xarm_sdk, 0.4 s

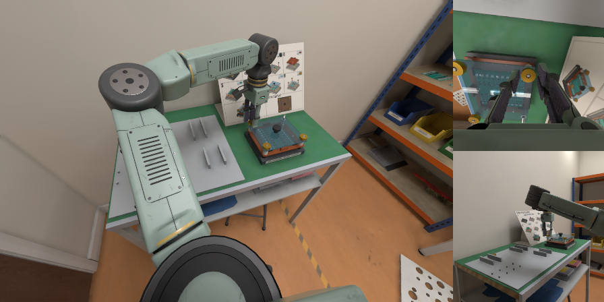R 732 -213 95, 0 0 -100, 98 21 0, 33. Base. Camera 233 -15 503, 66 -13 -74, -19 -98 0
arm.set_servo_cartesian([731.8, -213.4, 95.4, 179.8, 0.0, 102.2])
arm.set_gripper_position(237)
base.move(0.0, 0.0, 0.0)

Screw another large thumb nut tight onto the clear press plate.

arm.set_servo_cartesian([731.7, -213.5, 95.3, 179.9, 0.0, 87.9])
arm.set_gripper_position(159)
